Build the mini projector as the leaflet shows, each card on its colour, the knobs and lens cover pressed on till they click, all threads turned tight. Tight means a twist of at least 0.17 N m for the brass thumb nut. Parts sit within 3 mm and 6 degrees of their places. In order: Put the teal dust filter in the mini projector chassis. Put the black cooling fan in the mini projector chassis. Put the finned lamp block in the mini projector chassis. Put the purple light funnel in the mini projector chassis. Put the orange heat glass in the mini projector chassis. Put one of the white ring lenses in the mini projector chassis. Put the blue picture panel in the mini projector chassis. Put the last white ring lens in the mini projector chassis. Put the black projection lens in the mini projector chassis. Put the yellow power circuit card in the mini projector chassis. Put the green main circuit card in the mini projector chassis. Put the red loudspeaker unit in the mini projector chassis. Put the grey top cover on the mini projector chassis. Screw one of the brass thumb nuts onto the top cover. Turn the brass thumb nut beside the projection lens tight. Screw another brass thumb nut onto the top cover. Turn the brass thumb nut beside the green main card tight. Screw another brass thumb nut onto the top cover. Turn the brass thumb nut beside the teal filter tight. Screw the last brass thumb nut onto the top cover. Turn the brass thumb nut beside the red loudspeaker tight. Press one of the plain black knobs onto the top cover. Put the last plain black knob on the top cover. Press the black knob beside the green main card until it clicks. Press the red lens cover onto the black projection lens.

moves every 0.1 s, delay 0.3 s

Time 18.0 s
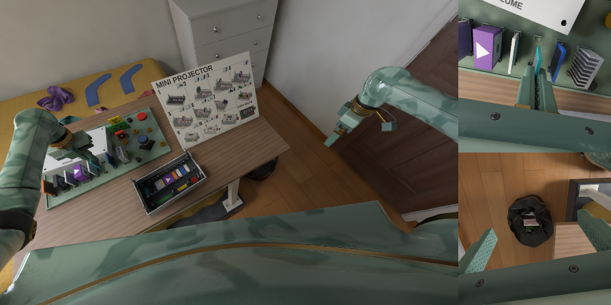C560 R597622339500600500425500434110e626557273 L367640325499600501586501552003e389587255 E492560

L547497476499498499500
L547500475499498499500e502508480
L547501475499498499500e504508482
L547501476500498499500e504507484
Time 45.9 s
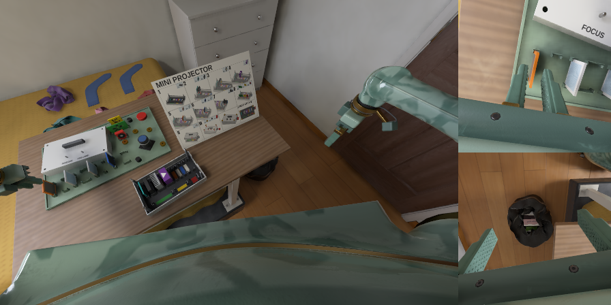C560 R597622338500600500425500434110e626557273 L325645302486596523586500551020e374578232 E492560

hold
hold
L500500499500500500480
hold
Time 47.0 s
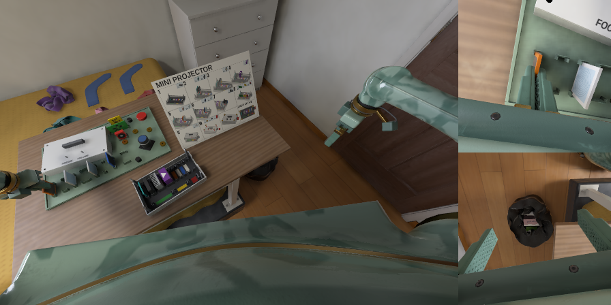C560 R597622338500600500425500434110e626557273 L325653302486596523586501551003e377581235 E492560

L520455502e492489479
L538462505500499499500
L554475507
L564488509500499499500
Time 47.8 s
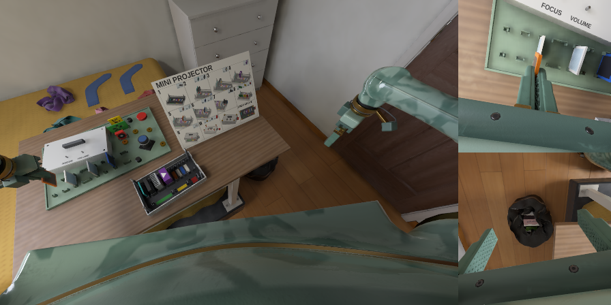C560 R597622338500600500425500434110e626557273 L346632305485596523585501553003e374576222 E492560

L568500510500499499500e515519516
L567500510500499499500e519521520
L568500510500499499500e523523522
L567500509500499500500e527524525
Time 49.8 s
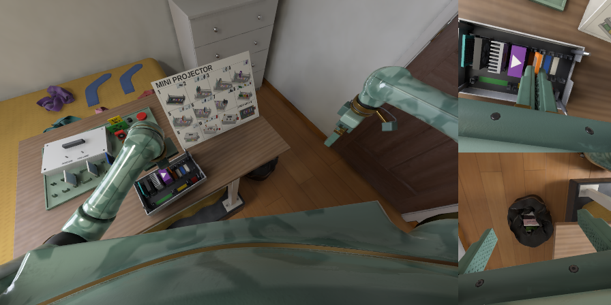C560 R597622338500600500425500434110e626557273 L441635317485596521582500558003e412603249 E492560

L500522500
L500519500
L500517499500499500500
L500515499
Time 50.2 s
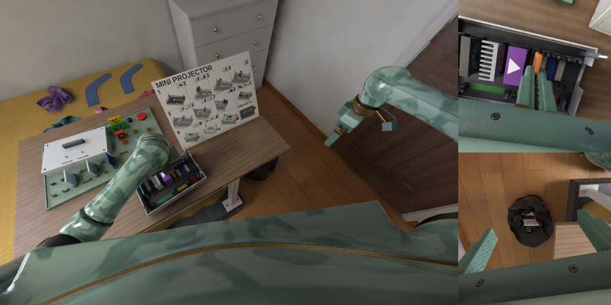C560 R597622338500600500425500434110e626557273 L441646317485596521582500558003e409603247 E492560

L500514500
L500508500
hold
hold
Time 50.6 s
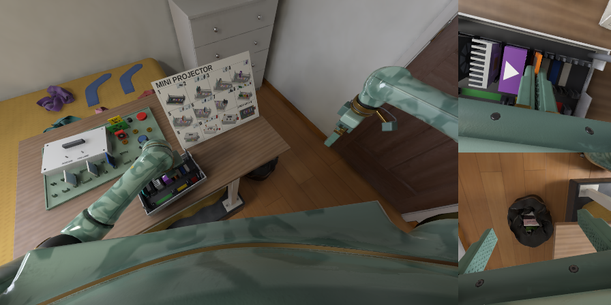C560 R597622338500600500425500434110e626557273 L441653317484596521581501558003e409603246 E492560

hold
L500501500500500500510
L500501500500500500507
hold
hold
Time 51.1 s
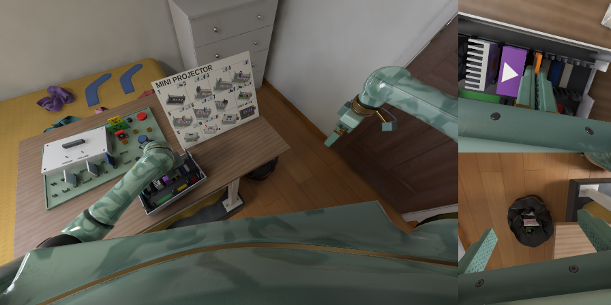C560 R597622338500600500425500434110e626557273 L441654317484596521581500558003e409603246 E492560

hold
hold
L500493499
L500482499
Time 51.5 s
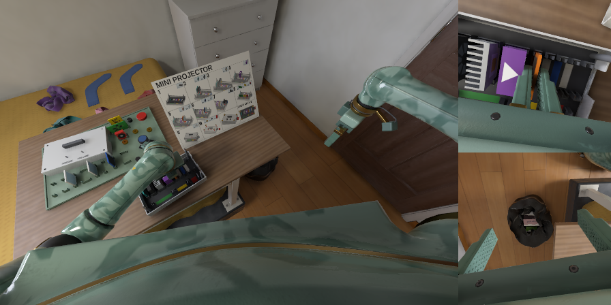C560 R597622338500600500425500434110e626557273 L441655317484596521581501558009e409603246 E492560

L492472499
L478467499498501499500
L461473497497501498500e477490494
L447484496496501498500e468485489
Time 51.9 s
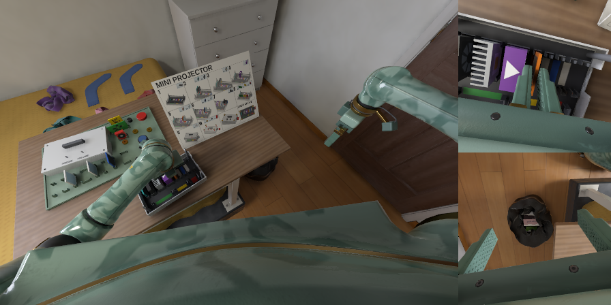C560 R597622338500600500425500434110e626557273 L441650317484596522581500558009e409603246 E492560

L439494495496501498511e464481486
L437498496496501497500e464479486
L437500496496501497500e468479487
L437501496496502497500e473479488
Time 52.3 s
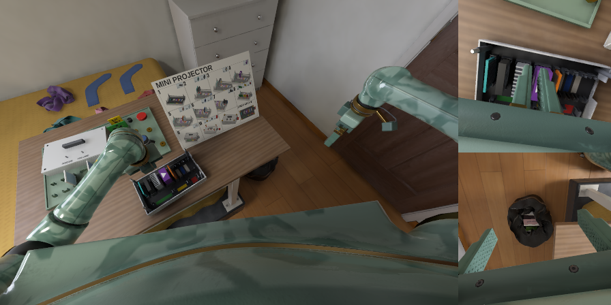C560 R597622338500600500425500434110e626557273 L423641316487598518582501557014e400599244 E492560

L438500496496502498500e477480491
L437500495496501498500e480481494
L437501495496501498500e484483497
L437500496496501498500e487485501
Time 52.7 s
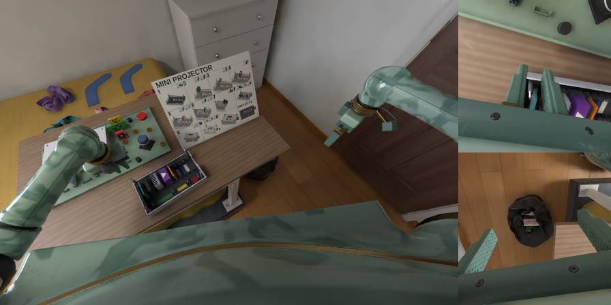C560 R597622338500600500425500434110e626557273 L397641315492599512584500555020e386590238 E492560

L438500496497501498500e490487506
L439500496497501498500e493489511
L443500496497501498500
L451501496497502498500
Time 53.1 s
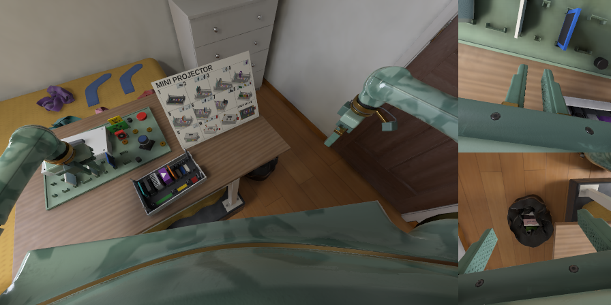C560 R597622338500600500425500434110e626557273 L371641313495600506584501554020e379583237 E492560

L460500497497501499500
L470500498498501500500
L481500499
L492500499
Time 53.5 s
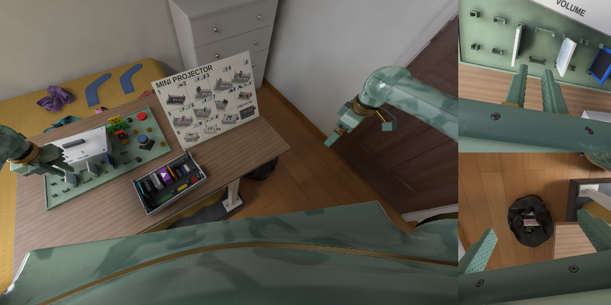C560 R597622338500600500425500434110e626557273 L348641311500600502585499552020e377578243 E492560

hold
hold
L500513499499500500500
L499526499
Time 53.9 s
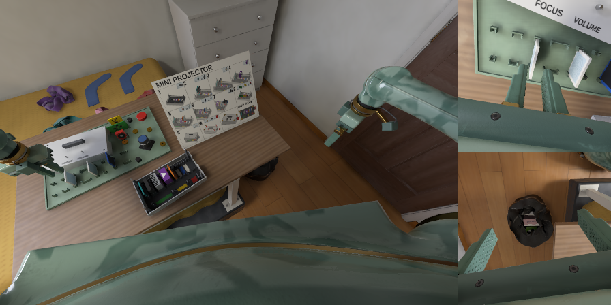C560 R597622338500600500425500434110e626557273 L341641311500600501586500552020e377576248 E492560

L500530500
L500523500500500501500
L500513499
L500504500
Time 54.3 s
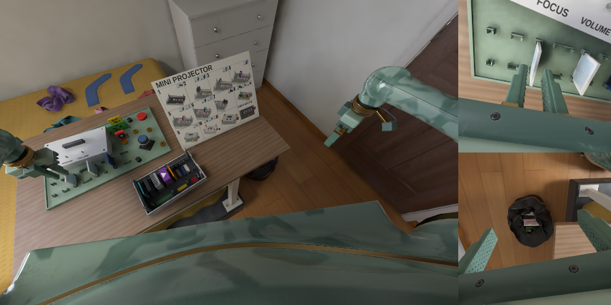C560 R597622338500600500425500434110e626557273 L341648311500600499586500552020e378577251 E492560

hold
L500500500500500500480
hold
hold
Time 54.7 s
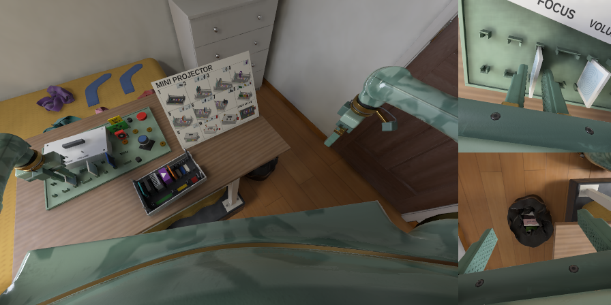C560 R597622338500600500425500434110e626557273 L341653311499600499586501552020e381578254 E492560

hold
hold
hold
L500487500
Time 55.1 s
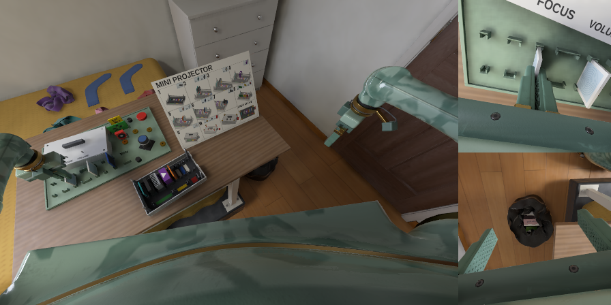C560 R597622338500600500425500434110e626557273 L341653311499600499586501552003e381578254 E492560

L502472500
L509459500
L521456501
L540463503500499499500
L556475504
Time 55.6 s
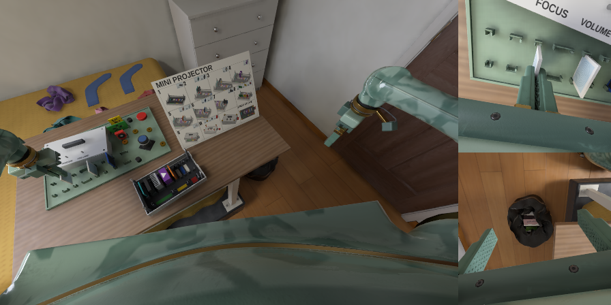C560 R597622338500600500425500434110e626557273 L342646311499600499586501552003e379578251 E492560

L565487505499499499500
L568495505499498499500
L568500505e510512503
L569501506500498499500e513515507
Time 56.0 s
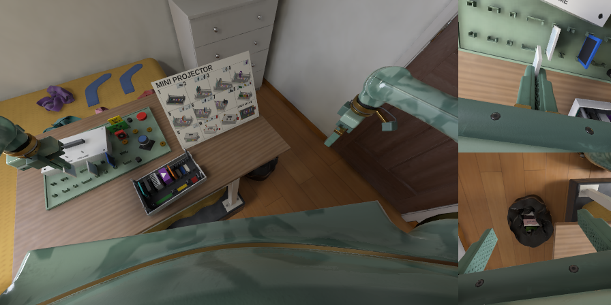C560 R597622338500600500425500434110e626557273 L360632313499600500585501552003e375576242 E492560

L569500506e515515512
L569500506500499499500e516514516
L568500506500499499500e519514520
L568500506500498499500e523514523
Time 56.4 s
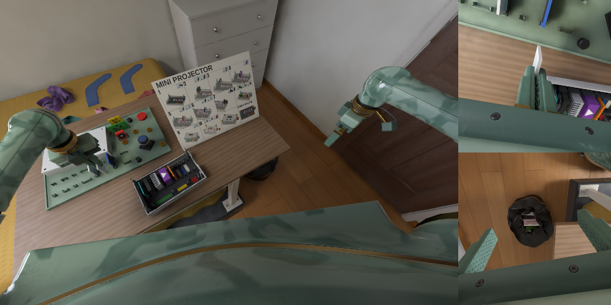C560 R597622338500600500425500434110e626557273 L388632315499600500584501555003e378580243 E492560

L567500506e526513525
L565500506500499499500e528512526
L559500505500499499500e528511524
L551500504e526509521
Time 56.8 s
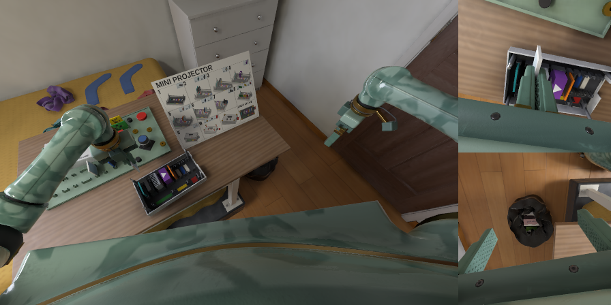C560 R597622338500600500425500434110e626557273 L416632317499600500583501556003e386586250 E492560

L540500503500499500500
L528500502500499500500
L515500501
hold
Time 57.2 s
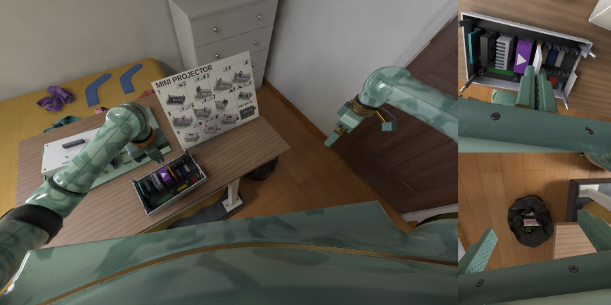C560 R597622338500600500425500434110e626557273 L440633319500600500582500557003e398591260 E492560

hold
hold
L500499500
L500501500
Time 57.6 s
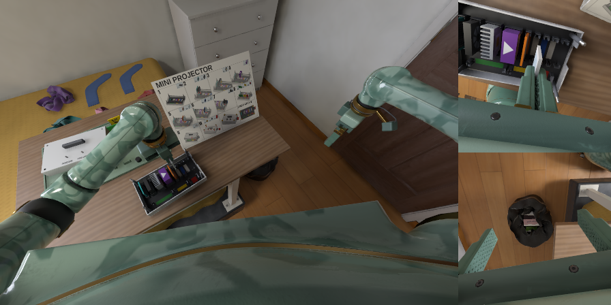C560 R597622338500600500425500434110e626557273 L445633320500600500581500558003e402592264 E492560

L500508500
L500518499
L501525499
L501528499
L500526500
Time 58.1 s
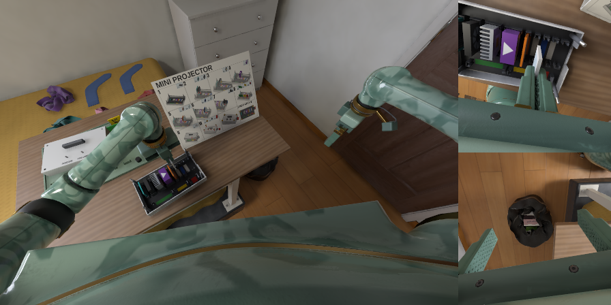C560 R597622338500600500425500434110e626557273 L445634320500600500582500558003e403592263 E492560

L499522500e508508493
L500519500
L500517500
L500516499
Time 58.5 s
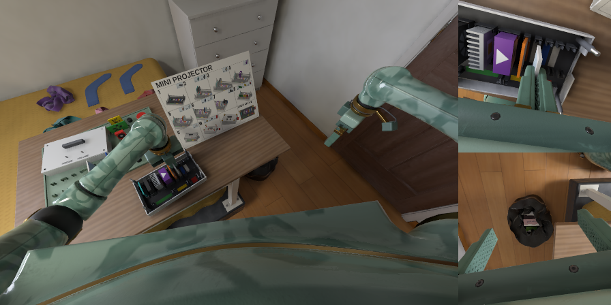C560 R597622338500600500425500434110e626557273 L445645320500600499582501558003e406596260 E492560

L500514499
L500508500
hold
hold
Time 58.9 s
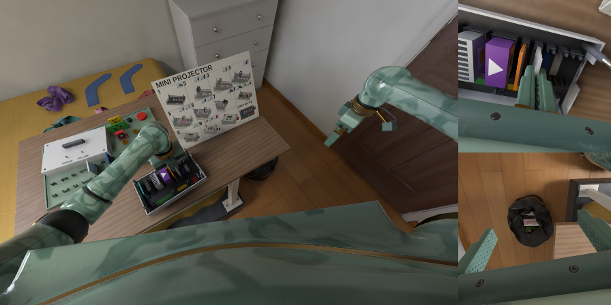C560 R597622338500600500425500434110e626557273 L445653320500600500582501558003e408598258 E492560

hold
L500501500500500500510
L500501500500500500507
hold
hold
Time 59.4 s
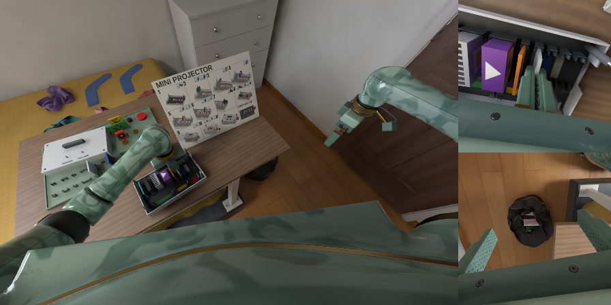C560 R597622338500600500425500434110e626557273 L445654320500600500582500558003e408598258 E492560

L500498500
L499488500
L497477500
L486470502500501500500
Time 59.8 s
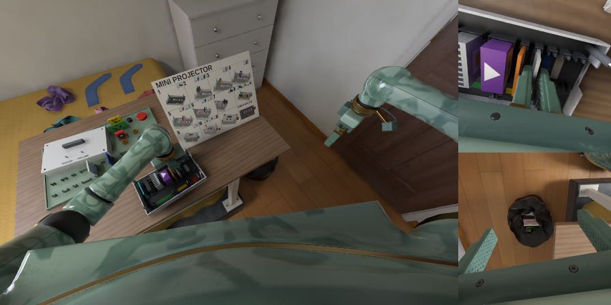C560 R597622338500600500425500434110e626557273 L446655320500600499582501558009e409598258 E492560

L472469504
L456478506500501500500e476487497
L445489508500502500511e475487493
L440497508e477487492
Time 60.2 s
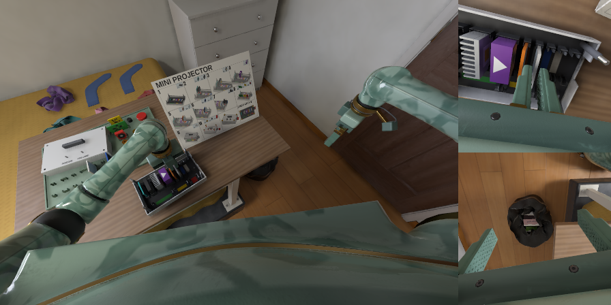C560 R597622338500600500425500434110e626557273 L443647320500600500582500557009e405596259 E492560

L438499509500502500500e479487493
L438501509500502500500e482488495
L439501509e484488498
L441500509500502500500e487488500
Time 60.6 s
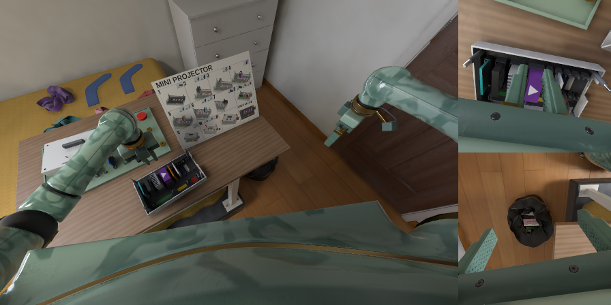C560 R597622338500600500425500434110e626557273 L422641323500600500583500556020e395591257 E492560

L443500508e490489503
L449500507501501501500
L456500506501501501500
L466499505
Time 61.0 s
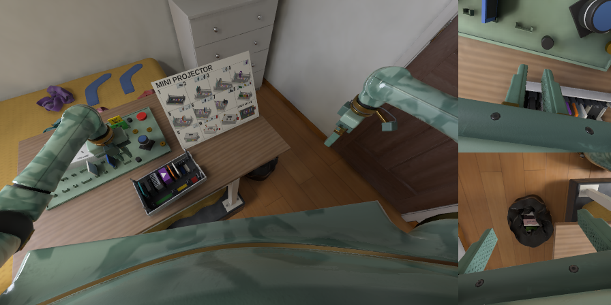C560 R597622338500600500425500434110e626557273 L397641327501600499585500553020e388586256 E492560

L475500504
L486500502500501501500
hold
hold
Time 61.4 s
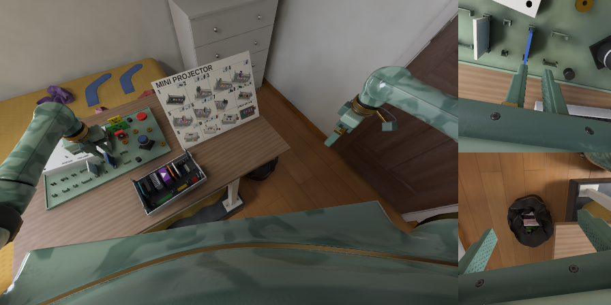C560 R597622338500600500425500434110e626557273 L378641330500600500585500552020e386581258 E492560

hold
hold
L500513501
L500526501
